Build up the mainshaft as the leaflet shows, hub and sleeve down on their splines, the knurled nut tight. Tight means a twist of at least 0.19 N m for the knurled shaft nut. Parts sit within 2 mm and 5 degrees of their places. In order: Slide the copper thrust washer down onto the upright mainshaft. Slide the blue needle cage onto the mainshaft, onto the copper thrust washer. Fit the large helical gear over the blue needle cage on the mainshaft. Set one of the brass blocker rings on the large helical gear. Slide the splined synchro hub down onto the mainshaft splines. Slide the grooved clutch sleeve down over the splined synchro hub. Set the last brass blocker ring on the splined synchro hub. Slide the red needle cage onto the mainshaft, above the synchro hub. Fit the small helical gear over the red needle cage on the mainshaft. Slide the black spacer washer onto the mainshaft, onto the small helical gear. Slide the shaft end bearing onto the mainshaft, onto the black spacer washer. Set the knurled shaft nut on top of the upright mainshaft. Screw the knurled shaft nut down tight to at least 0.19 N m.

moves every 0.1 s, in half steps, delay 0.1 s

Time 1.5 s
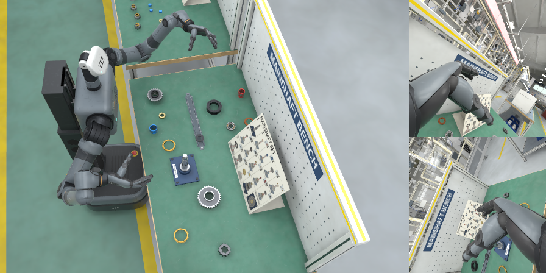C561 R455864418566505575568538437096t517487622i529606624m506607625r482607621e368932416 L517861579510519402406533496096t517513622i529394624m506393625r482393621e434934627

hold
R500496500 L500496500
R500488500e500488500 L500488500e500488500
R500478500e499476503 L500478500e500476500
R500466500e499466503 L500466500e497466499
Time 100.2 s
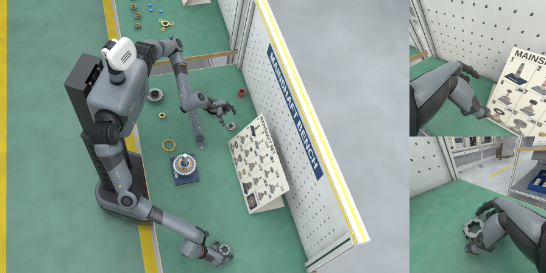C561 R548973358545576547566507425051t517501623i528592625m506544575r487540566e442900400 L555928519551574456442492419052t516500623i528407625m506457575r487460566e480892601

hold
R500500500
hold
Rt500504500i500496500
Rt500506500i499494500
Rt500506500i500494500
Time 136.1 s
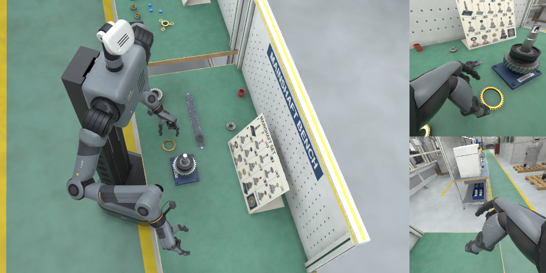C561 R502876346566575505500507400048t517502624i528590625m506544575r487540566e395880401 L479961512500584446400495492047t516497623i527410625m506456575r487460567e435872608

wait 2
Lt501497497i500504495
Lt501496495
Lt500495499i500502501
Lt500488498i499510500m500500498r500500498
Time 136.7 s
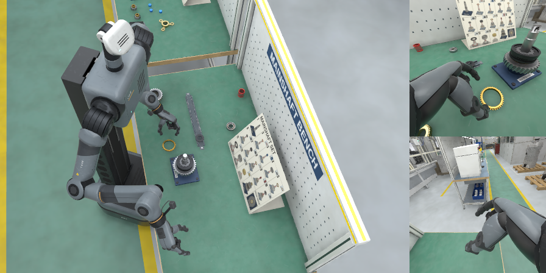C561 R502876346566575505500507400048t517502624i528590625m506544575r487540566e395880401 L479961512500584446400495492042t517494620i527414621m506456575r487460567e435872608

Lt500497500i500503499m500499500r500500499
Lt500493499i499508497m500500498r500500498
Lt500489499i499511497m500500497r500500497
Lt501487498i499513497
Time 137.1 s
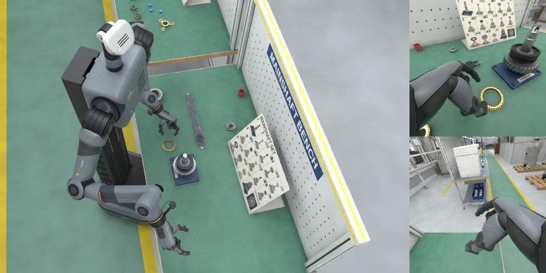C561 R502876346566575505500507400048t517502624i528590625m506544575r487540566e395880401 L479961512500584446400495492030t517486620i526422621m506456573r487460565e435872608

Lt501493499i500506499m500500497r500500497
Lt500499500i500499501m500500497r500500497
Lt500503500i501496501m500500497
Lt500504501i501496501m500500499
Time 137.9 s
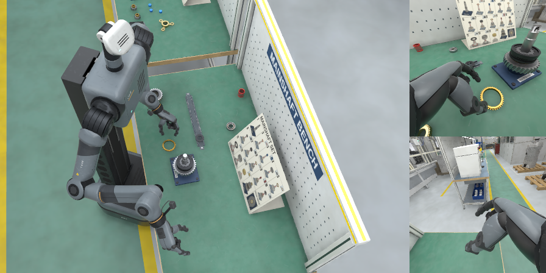C561 R502876346566575505500507400048t517502624i528590625m506544575r487540566e395880401 L479961512500584446400495492037t517490622i527416624m506456572r487460564e435872608

hold
Lt500501500
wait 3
Lt501497496i500504495
Lt501494498i500504500
Lt501485499i499514500m500500498r500500498
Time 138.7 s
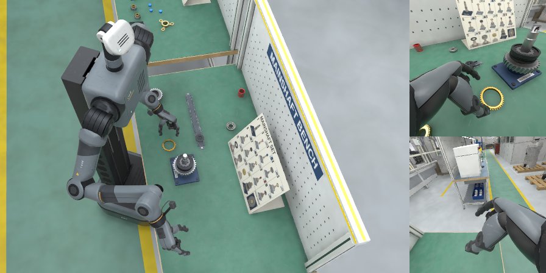C561 R502876346566575505500507400048t517502624i528590625m506544575r487540566e395880401 L479961512500584446400495492045t517496623i527412624m506456575r487460567e435872608

Lt500499498i500501498m500500501r500500501
Lt500493499i500508498m500500499r500500499
Lt500486498i499514497m500500497r500500497
Lt500505499i501495500m500500501r500500501
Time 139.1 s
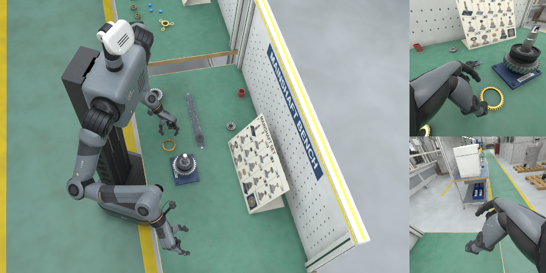C561 R502876346566575505500507400048t517502624i528590625m506544575r487540566e395880401 L479961512500584446400495492033t517488620i527419622m506456575r487460566e435872608

Lt500501500i500498500m500501500r500499500
Lt501495499i500505498m500500497r500499498
Lt501487498i499513497m500500497r500500497
Lm500500497r500500497
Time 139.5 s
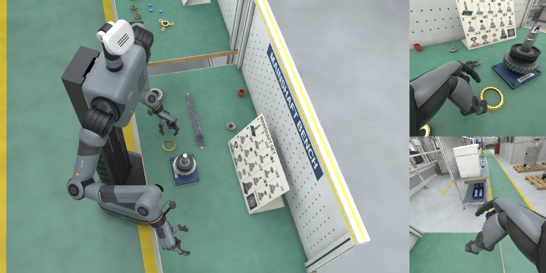C561 R502876346566575505500507400048t517502624i528590625m506544575r487540566e395880401 L479961512500584446400495492025t518483620i526424622m506457573r487459565e435872608

Lt500496499m500500497r500500497
Li500500501m500500497
Lm500500497r500500497
Li501500500m500500497
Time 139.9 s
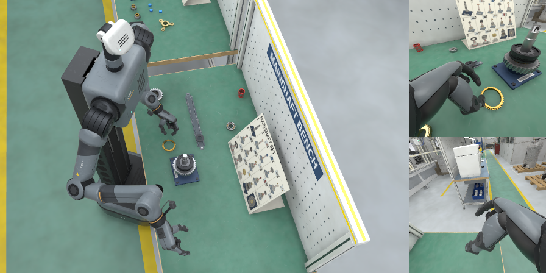C561 R502876346566575505500507400048t517502624i528590625m506544575r487540566e395880401 L479961512500584446400495492012t518473619i525433620m506456568r487459560e435872608

Lt499502501i500498500m500500499
Lt499510503i501490503m500500503r500500503
Lt499518505i502481505m500500506r500501506
Lt500518504i502480504m500500506
Lt499516502m500500506r500500505
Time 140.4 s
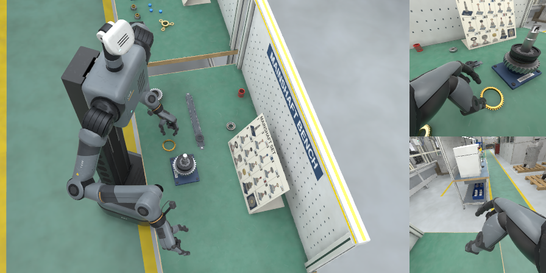C561 R502876346566575505500507400048t517502624i528590625m506544575r487540566e395880401 L479961512500584446400495492027t517483622i526422624m506457569r487459562e435872608

Lt500509500
hold
hold
hold
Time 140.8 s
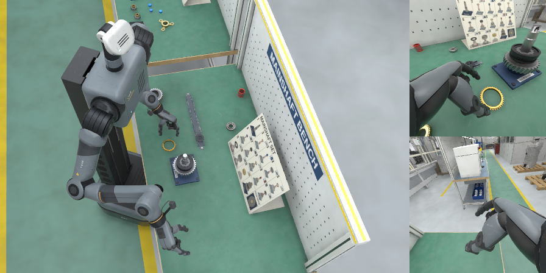C561 R502876346566575505500507400048t517502624i528590625m506544575r487540566e395880401 L479961512500584446400495492048t517498624i528410625m506457575r487459567e435872608

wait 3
Lt500496497i500504495
Lt500493498i500504500m500500499
Lt500484499i499514501m500500497r500500498
Lt500499497i500501497m500499500r500501500
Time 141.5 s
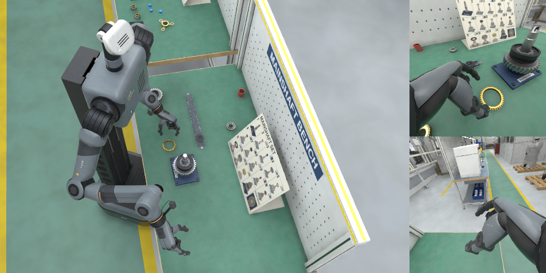C561 R502876346566575505500507400048t517502624i528590625m506544575r487540566e395880401 L479961512500584446400495492041t517493622i527413624m506457575r487459567e435872608

Lt500494500i499508498m500500499r500500499
Lt501486499i499514497m500500497r500500497
Lt500504499i501495499m500500501r500500501
Lt500500499i500498499m500500501r500500501
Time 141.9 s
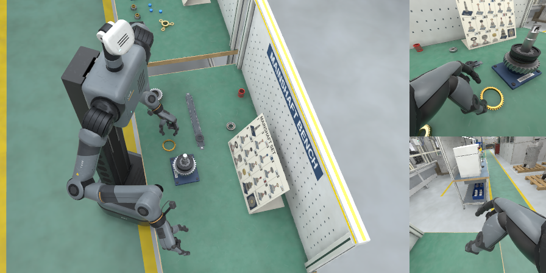C561 R502876346566575505500507400048t517502624i528590625m506544575r487540566e395880401 L479961512500584446400495492022t518480621i526428622m506456572r487460564e435872608

Lt500495498i500505498m500500498r500499498
Lt500508498i501494498m500500501r500500501
Lt500506501i501496500m500500501r500500501
Lt500499501i500501500m500500499r500500499
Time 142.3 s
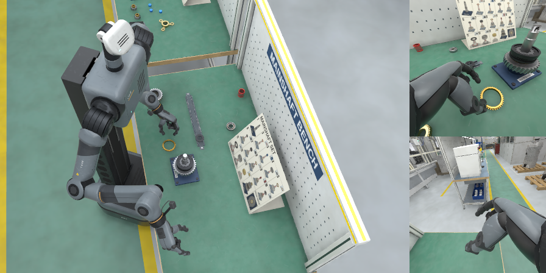C561 R502876346566575505500507400048t517502624i528590625m506544575r487540566e395880401 L479961512500584446400495492031t517486620i527421620m506456573r487460565e435872608

Lt500505498i501495499m500500501r500500501
Li501493499
hold
Lt499506504i500495505
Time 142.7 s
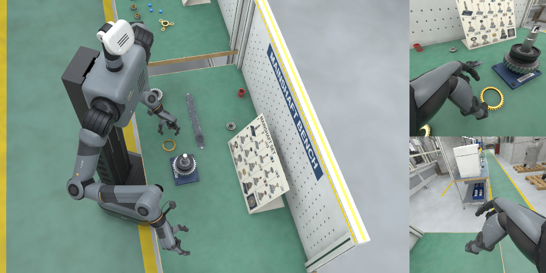C561 R502876346566575505500507400048t517502624i528590625m506544575r487540566e395880401 L479961512500584446400495492039t517492618i527415620m506456574r487460567e435872608

Lt500503505i500496505
hold
Lt500500501
Lt500501500
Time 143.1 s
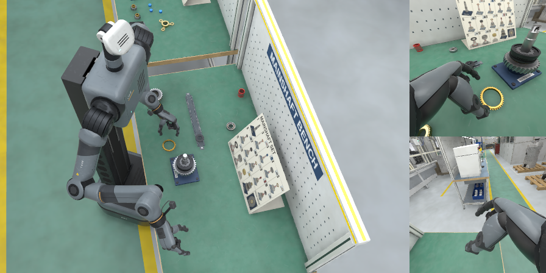C561 R502876346566575505500507400048t517502624i528590625m506544575r487540566e395880401 L479961512500584446400495492046t517496623i527410624m506456575r487460567e435872608

hold
Lt500501500
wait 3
Lt500497496i500504495
Lt500494499i499505500
Lt501485499i499514499m500500498r500500498
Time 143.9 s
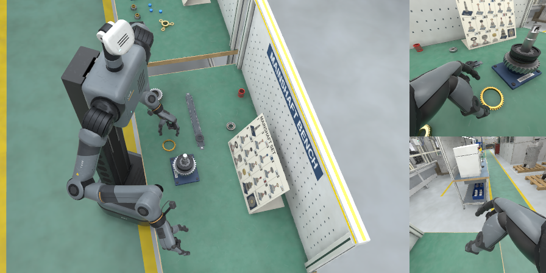C561 R502876346566575505500507400048t517502624i528590625m506544575r487540566e395880401 L479961512500584446400495492045t517496622i527412623m506456575r487460567e435872608

Lt500500497i500500497m500500501r500501500
Lt500495499i500505498m500500499r500500499
Lt500489498i499510498m500500497r500500497
Lt500505498i501495499m500500501r500500501
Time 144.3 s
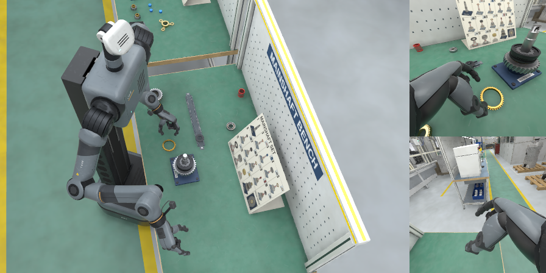C561 R502876346566575505500507400048t517502624i528590625m506544575r487540566e395880401 L479961512500584446400495492034t517489620i527419621m506456574r487460566e435872608

Lt500510499m500500502r500500502
hold
Lt500504499
hold
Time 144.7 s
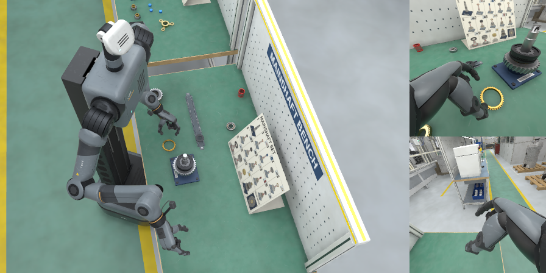C561 R502876346566575505500507400048t517502624i528590625m506544575r487540566e395880401 L479961512500584446400495492041t517493619i527415620m506456575r487460567e435872608

L500504491
L498512471
L498524460
L498538455e503542460
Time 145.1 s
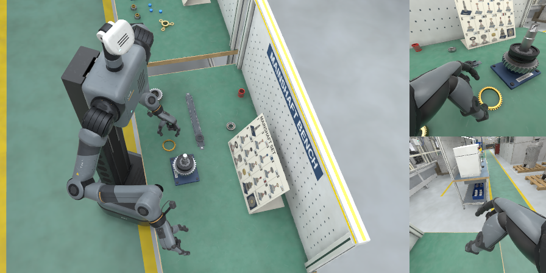C561 R502876346566575505500507400048t517502624i528590625m506544575r487540566e395880401 L478962509500584446400495493042t517493618i527414620m506456575r487460567e435874605

L500544466e508538464
L499542485e506526474
L499536498e505514484
L501526502e505510488
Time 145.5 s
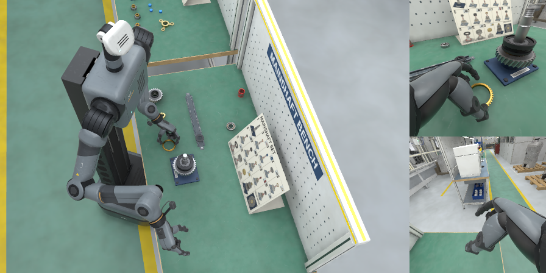C561 R502876346566575506500507400048t517502624i528590625m506544575r487540566e395880401 L478971502500584446400495492042t517493618i527414620m506456575r487460567e436882598

L500514500e503506494
L498506501
hold
hold
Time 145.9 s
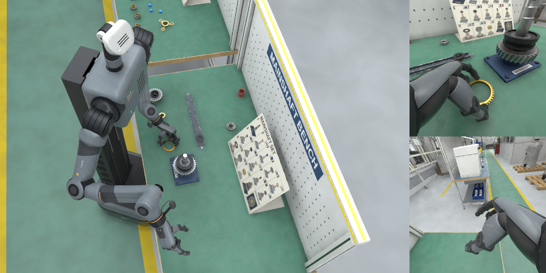C561 R502876346566575505500507400048t517502624i528590625m506544575r487540566e395880401 L478974502500584445400496492042t517494618i527413619m506456575r487460567e437883596

Li500506493
Lt500499500i500503499
Lt500493500i500506502m500500499r500500499
Lm500500497r500500497
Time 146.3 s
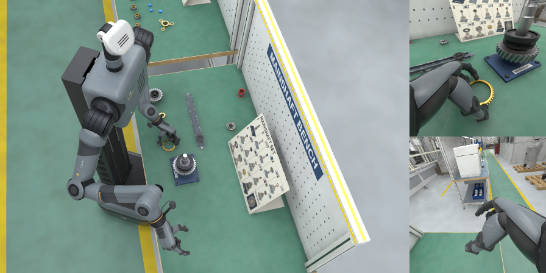C561 R502876346566575505500507400048t517502624i528590625m506544575r487540566e395880401 L478975502500584445400495492042t518494618i527415616m506456575r487460567e437883596

Lt500493498i500506500
Lm500500498
L500508500m500500499r500500499
hold
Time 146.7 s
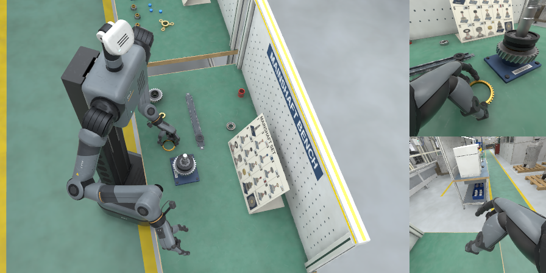C561 R502876346566575505500507400048t517502624i528590625m506544575r487540566e395880401 L478974502500584445400495492037t518490617i527416618m506456572r487460564e436883596

Lt499495499i500508499m500500498r500499499
L499504503
Lt499492499i499509499r500499498
L498502501
Lt499490499i499510499m500500499
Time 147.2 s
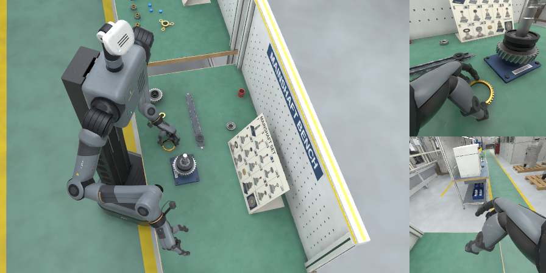C561 R502876346566575506500507400048t517502624i528590625m506544575r487540566e395880401 L478974502500584445400495492038t518491616i527416617m506456570r487459562e437883597

L499500503t500489499i499511498m500500498r500500499
L499498503t500488499i499512498r500500499
Lt501487499i499513498r500500499
L500498500
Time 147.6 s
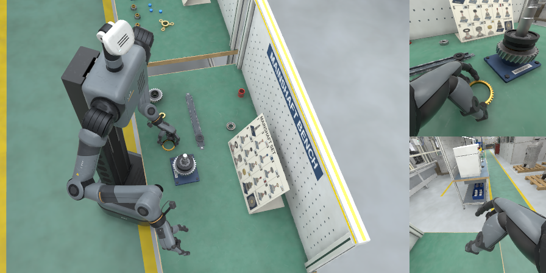C561 R502876346566575505500507400048t517502624i528590625m506544575r487540566e395880401 L478974502500584446400495493037t517490616i527416618m506456568r487459561e436883597

Lt502486498i499515497m500500499r500500499
Lt503485498i499516497m500499498r500500498
hold
Lt503483498i498517497r500499499
Lt503482497i498518496m500500499r500499499
